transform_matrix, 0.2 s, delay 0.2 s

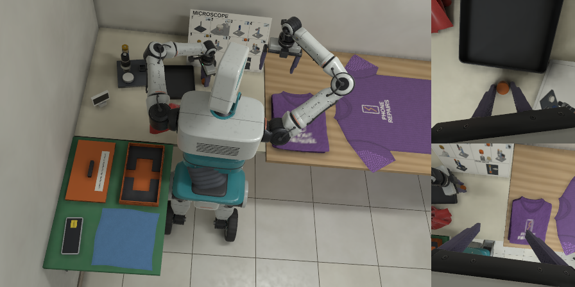R 377 -227 362, 0 0 -100, 0 -100 0, 128. L 516 79 14, 0 0 -100, 90 43 0, 42. Base. Camera -817 94 1789, 48 -5 -88, 8 -99 10
right matrix: 1.000 0.000 0.000 0.377 0.000 -1.000 0.001 -0.227 0.000 -0.001 -1.000 0.362; gripper: 0.128
left matrix: -0.431 0.902 0.001 0.516 0.902 0.431 -0.005 0.079 -0.005 -0.001 -1.000 0.014; gripper: 0.042
base: 0.000 0.000 0.000

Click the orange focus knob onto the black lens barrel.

left matrix: -0.431 0.902 0.001 0.516 0.902 0.431 -0.004 0.079 -0.004 -0.001 -1.000 0.018; gripper: 0.023
